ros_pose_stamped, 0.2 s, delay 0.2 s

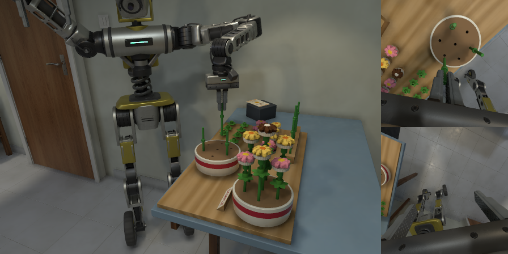R 401 -268 552, 0 0 -100, 0 -100 0, 110. L 446 267 237, 0 0 -100, -10 -99 0, 7. Base. Camera 1354 -16 572, -90 16 -40, 19 98 -4
right_pose: {position: {x: 0.4012, y: -0.2684, z: 0.5517}, orientation: {x: -1.000, y: 0.000, z: 0.000, w: 0.000}}
right_gripper: {position: 0.1100}
left_pose: {position: {x: 0.4460, y: 0.2669, z: 0.2367}, orientation: {x: -0.999, y: 0.051, z: 0.001, w: 0.001}}
left_gripper: {position: 0.0066}
base: {forward: 0.0000, left: 0.0000, turn_left: 0.000}

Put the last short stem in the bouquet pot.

left_pose: {position: {x: 0.4470, y: 0.2672, z: 0.2078}, orientation: {x: -0.999, y: 0.050, z: 0.000, w: 0.001}}
left_gripper: {position: 0.0039}
